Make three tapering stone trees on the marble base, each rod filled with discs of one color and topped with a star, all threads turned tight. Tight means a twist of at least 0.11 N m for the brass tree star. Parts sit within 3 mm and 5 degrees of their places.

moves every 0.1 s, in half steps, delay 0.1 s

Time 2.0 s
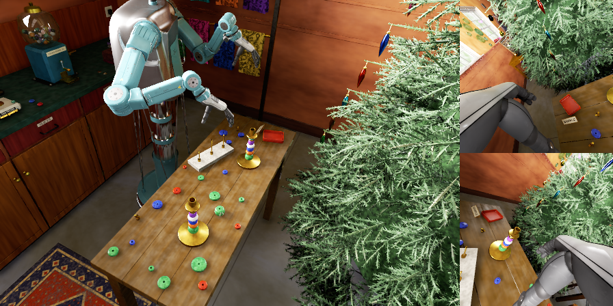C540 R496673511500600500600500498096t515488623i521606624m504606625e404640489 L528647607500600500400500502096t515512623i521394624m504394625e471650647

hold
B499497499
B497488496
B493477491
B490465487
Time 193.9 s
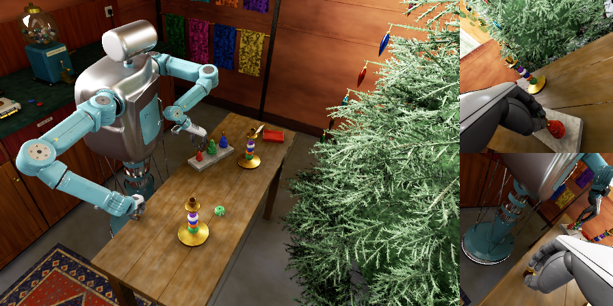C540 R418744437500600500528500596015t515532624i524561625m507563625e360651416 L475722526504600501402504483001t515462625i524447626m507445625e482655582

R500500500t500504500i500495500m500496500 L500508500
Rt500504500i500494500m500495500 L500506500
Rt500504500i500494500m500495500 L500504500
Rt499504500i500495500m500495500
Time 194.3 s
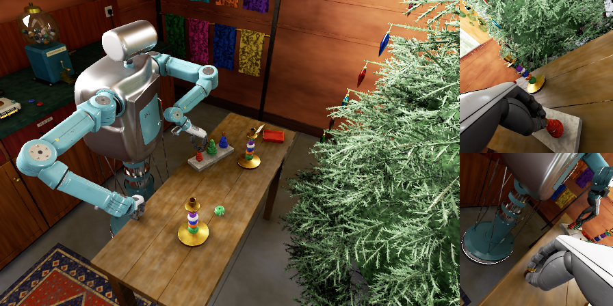C540 R418744437500600500528500596004t515536625i524554626m507557625e360651416 L475723526504600501402504483001t515462625i524447626m507445625e482656582

Rt499500500i499499499m500498500
Rt500505498i499497498m500499499
Rt501509497i498496498m499498498
Rt502512496i499495498m499496498
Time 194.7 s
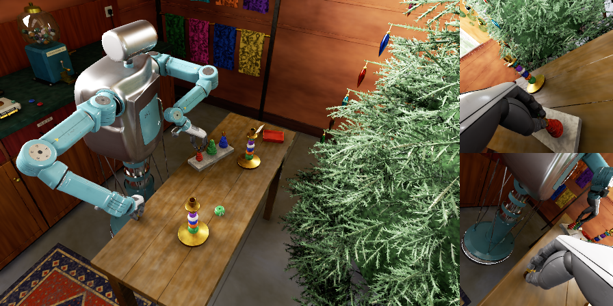C540 R418744437500600500528500596003t515537624i524553625m507556625e360651416 L475723526504600501402504483001t515462625i524447626m507445625e482656582

hold
Ri499494498
hold
L500502500500506500500
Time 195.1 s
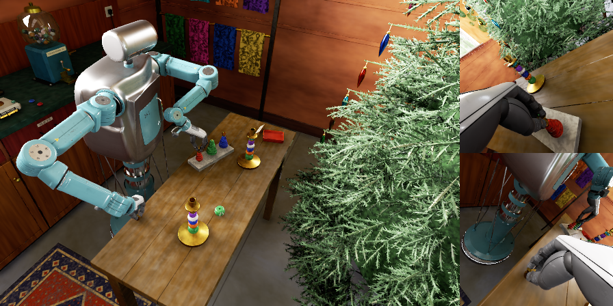C540 R418744437500600500528500596002t515538624i524553626m506556625e360651416 L475723526504600501402504483001t515463625i524447626m507445625e482656582

L500502500502514499500
L500504500500526500500
L502504499500536500500
L501502502500544500500e509474531
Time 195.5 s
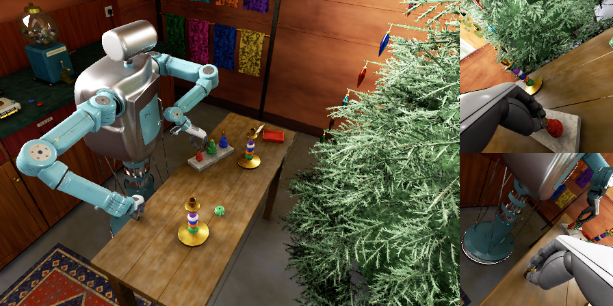C540 R418744437500600500528500596002t515538624i524553626m506556625e360651416 L475724526505600500400505496001t515463625i524447626m507445625e483654585

L500502500500548500500
L500500500500546500500
L500496500500538500500
L502494499500522500500
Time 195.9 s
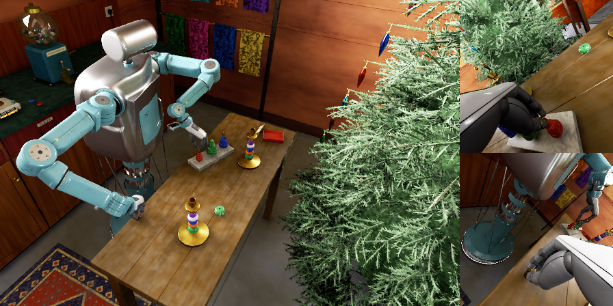C540 R418744437500600500528500596002t515538624i524553626m506556625e360651416 L474723526505600499405505531001t515463625i524447626m507446625e485649592

L502492499
hold
L502494499500500500500
hold
hold
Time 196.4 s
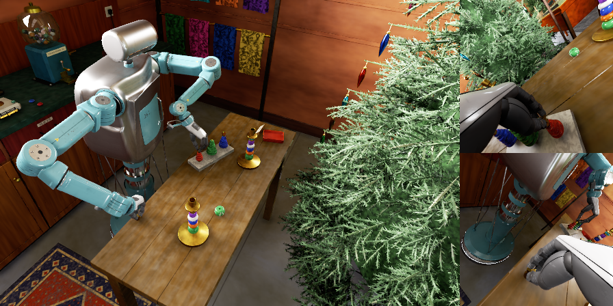C540 R418744437500600500528500596002t515538624i524553626m506556625e360651416 L475723526504600499406505534002t515463625i524447626m506446625e485648593

Lt500494498i499503499m500502499
L500496500t500499500i500499500m500499500
L500498500t500501500
Lt500501500i500498500m500498500
Lt500501500i500497500m500497500
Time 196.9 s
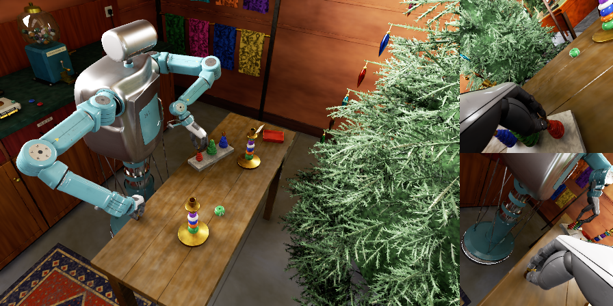C540 R418744437500600500528500596002t515538624i524553626m506556625e360651416 L475723526505600499406505534006t515466625i524445626m507445625e485648593

Lt500502499i500497500m500497500
Lt500508499i500490500m500492500
Lt500510499i500488500m500489500
Lt500508500
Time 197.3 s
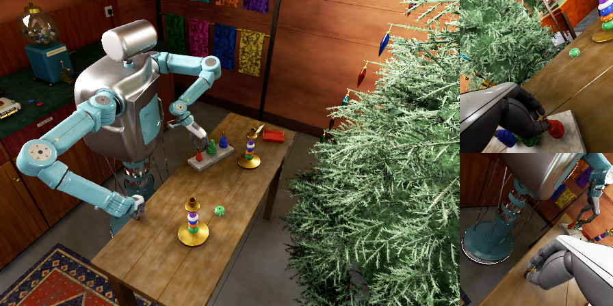C540 R418744437500600500528500596002t515538624i524553626m506556625e360651416 L475723526505600499406505534023t515473624i524435626m507435625e485648593

Lt500503500
hold
hold
L509502505504500509500
L527506514509500522500
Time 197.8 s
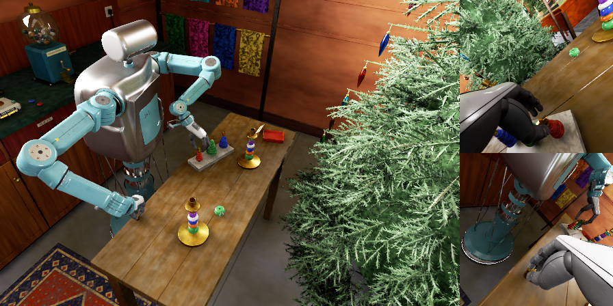C540 R418744437500600500528500596002t515538624i524553626m506556625e360651416 L475723526504600499406504534028t515475624i524432626m507432625e485648594

L538508514511500532500e504486540
L541508506512502534500e502488526
L536506491511502532500e500496509
Re498504501 L531506476511500532500e499506489
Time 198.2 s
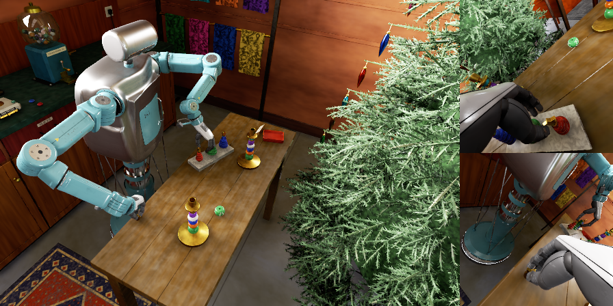C540 R418744437500600500528500596002t515538624i524553626m506556625e360651416 L481724528482598508408480534029t515476625i524432626m507432625e486646599

L515506468508500525500e497510472
L501504466504502512500t501498500e497508466
L486500471
L472500480t502498500
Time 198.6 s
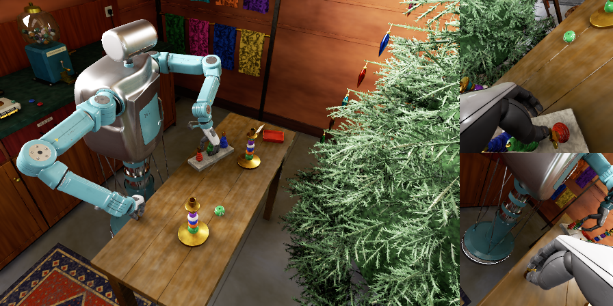C540 R418744437500600500528500596002t515538624i524553626m506556625e360651416 L483725522468594513412466534027t513474624i524432626m507432625e485648593

L467500492t503499500
Ri498493498m500495498 L468500507t503501500
L475500521500502500500
L486502531t501504501
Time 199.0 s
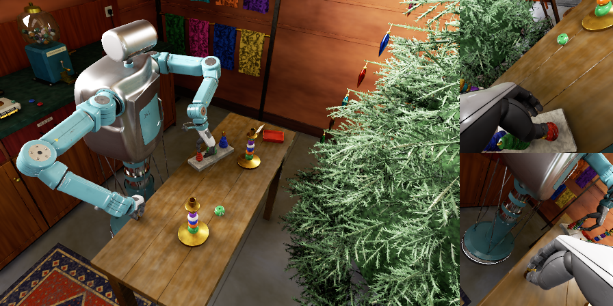C540 R418744437500600500528500596002t515537624i524553626m506555625e360651416 L477725522469594513412466534024t517471624i524432626m507432625e485648593

L501502533t499505501
L514500529
L526500521t497504500
L532500506500502500500t497501500
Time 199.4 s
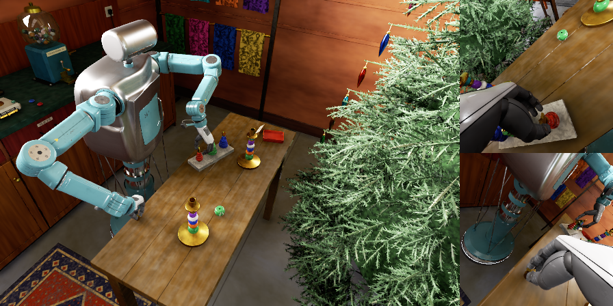C540 R418744437500600500528500596002t515537624i524552626m506555625e360651416 L478725528469594513413466535029t518476625i524432626m507432625e486647599

L532500493t496499499
L525500479e498496483
L514500469t498496499
L499500467500502500500t500496500
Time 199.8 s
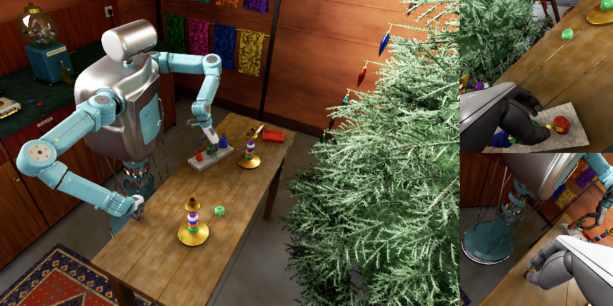C540 R418744437500600500528500596002t515537624i524552626m506555625e360651416 L484725525469594513413466535031t512478624i524432626m507432625e485647596

L484500472t502496500
L474500479t503496500
L469500491t505498500
L465500506
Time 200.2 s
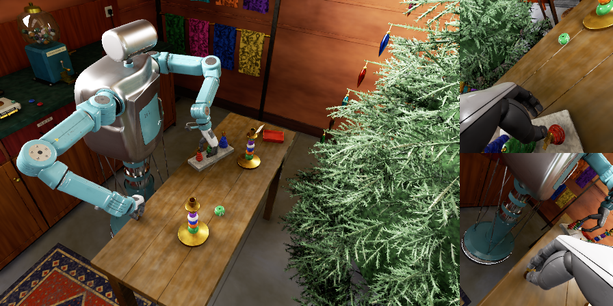C540 R418744437500600500528500596002t515537624i524552626m506555625e360651416 L480725521469594513413466536025t514472624i524432626m507432625e485648592

L474500520500502500500t503502501
L486502529t502505501
L501502533t500505501
L515500530t498505501
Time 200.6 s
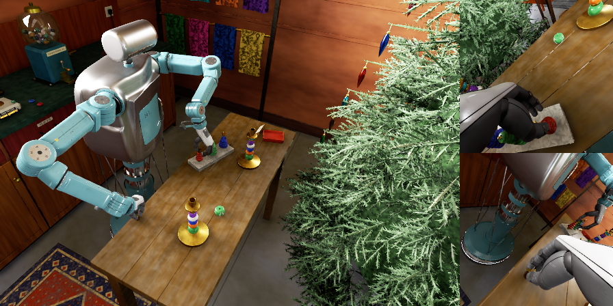C540 R418744437500600500528500596002t515537624i524552626m506555625e360651416 L476725525469594514414466537026t519473624i524432626m507432625e485648596

L526500521500502500500
L532500506t496502500e501494511
L531500491
L525500479t497498499
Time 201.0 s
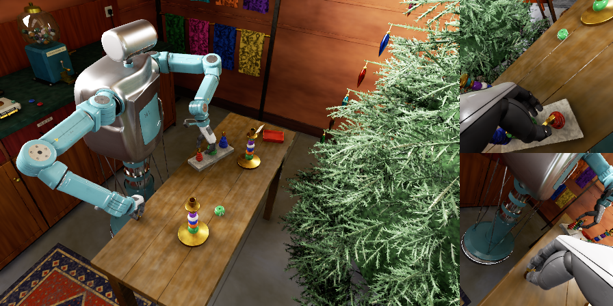C540 R418744437500600500528500596002t515537624i524552626m506555625e360651416 L481725528469594514414466538032t516479625i524432626m507432625e486647599

L512500470500502500500t498496499
L499500467t500495499
L485500470
L474500479t503496500
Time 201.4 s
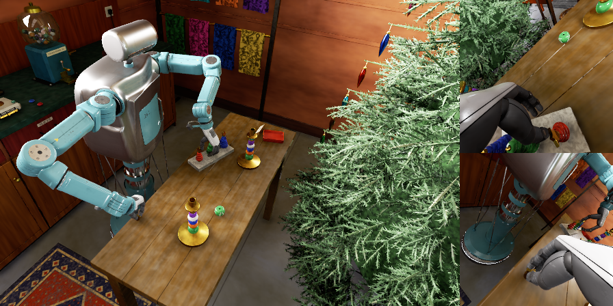C540 R418744437500600500528500596002t515537624i524552626m506555625e360651416 L483725521469594514414466538028t511475624i524432626m507432625e485648593

L468500494t504498500
L466500508500502500500t504500500
L474500520
L486502529t502505501e503490519
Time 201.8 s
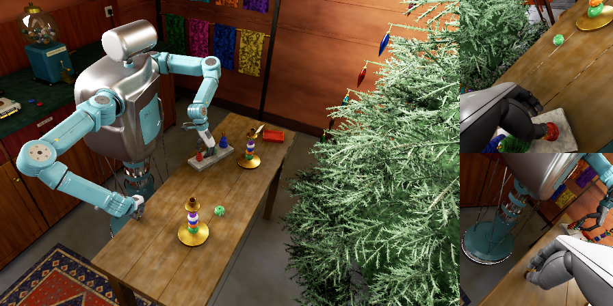C540 R418744437500600500528500596002t515537624i524552626m506555625e360651416 L477725521469594515415466539023t516470623i524432626m507432625e485648593

L501502533t500505501
L515500530t499506501
L512498521497502495500t497505501
L493496508494502483500t496502501
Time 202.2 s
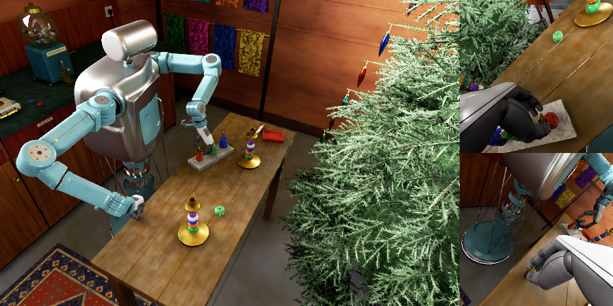C540 R418744437500600500528500596002t515537624i524552626m506555625e360651416 L477725528470594514414467540030t518477625i524432626m507432625e486646598

L481494498489500474500t496500500
L483492497485500470500t498498500
L492492502485500470500
L495492503486500471500t500498499
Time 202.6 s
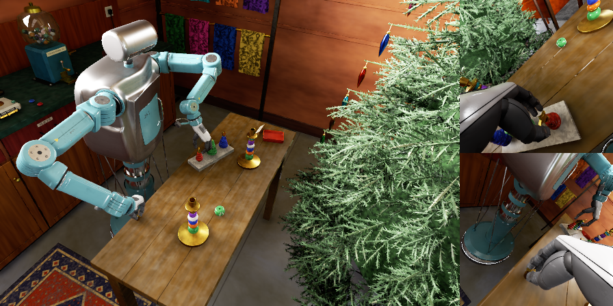C540 R418744437500600500528500596002t515537624i524552626m506555625e360651416 L475724527491599505410489542029t515476625i524432626m507432625e485646598

L496496500489500478500
L497498499t500499500
hold
hold
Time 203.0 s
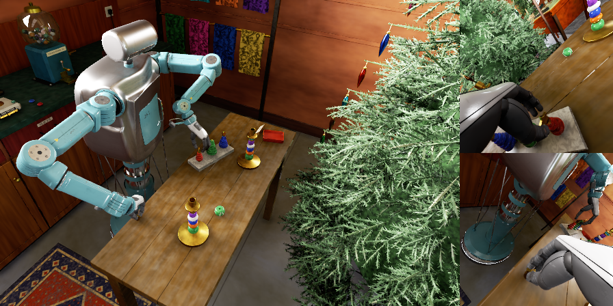C540 R418744437500600500528500596002t515537624i524552626m506555625e360651416 L475723527500600500409500542028t515475624i524432626m507432625e485647597

L502500499500504500500t500495500i500507500m500505501
L503502496500506500500t500490500i500512500m500511501e499490498
L504502498502512499500t500495499i500503499m500501500e500488504
L501500497500520500500t501486496i499506497m499505497
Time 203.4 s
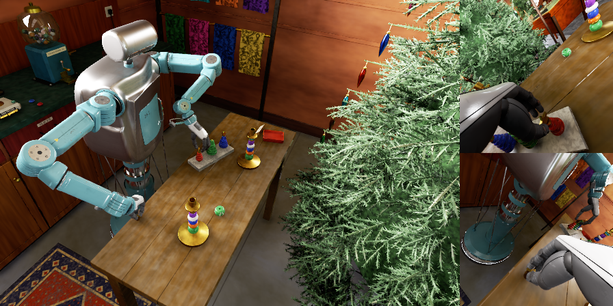C540 R418744437500600500528500596002t515537624i524552626m506555625e360651416 L475724527500600500411500545016t515470625i524439626m507438626e485645597

L502500499500532500500t502478492i498508496m499507495
L504500500500544500500t503472489i498512496m499511495
L505498497500560500500e499476543
L508498494500572500500t502479491i499508497m500505498
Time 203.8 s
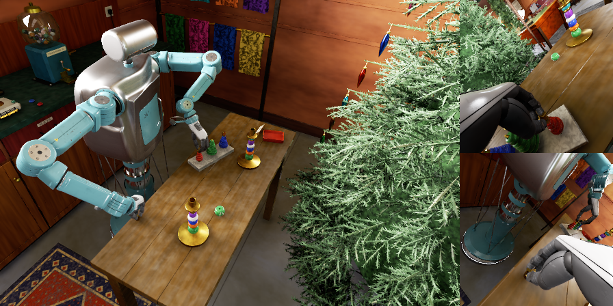C540 R418744437500600500528500596002t515537624i524552626m506555625e360651416 L475724527500600501430499572001t516461622i523444623m506446621e486643604

L507498492500582500500t502479491i498509497e494456532
L505498493500586500500i498510497m500504499e489438505
L503500492498588501500e480414465
Rt503510497i498493497m500495497 L503500492498586501500t502478491m500504499
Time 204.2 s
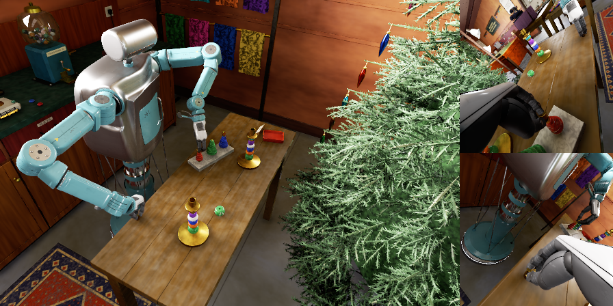C540 R418744437500600500528500596002t515537624i524552626m506555625e360651416 L475724527500600501475499597001t516462623i523444624m506447621e483630605

L505496491498570501500t502479491m500503499
L505496491498554501500t501480492i499509496m500502499e472456425
L503498492500548500500t500482493i499508497m500499500e489490459
L501500493502548499500t499484494i499507497m500497501e497504477
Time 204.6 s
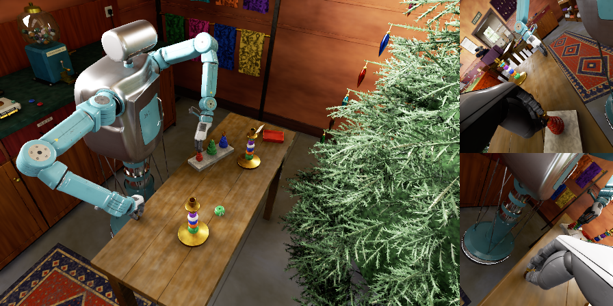C540 R418744437500600500528500596002t516537624i524552626m507555624e360651416 L476724526500600500523500597001t518463623i523444624m506449621e478619591

Rt501510497m499497498 L501500493502550499500t498485495i499506498m500498502
L499500494500550500500t497486495m500499501e503516483
L499500494500540500500t496486495
L500500496500528500500t495486495e506518495
